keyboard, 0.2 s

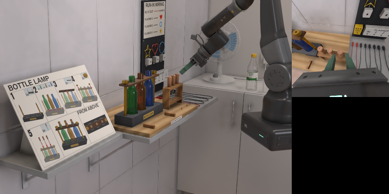R 184 402 2007, -69 70 18, 26 0 97, 31. Camera 586, 0 26 97, 100 -2 0

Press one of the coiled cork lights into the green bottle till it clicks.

-
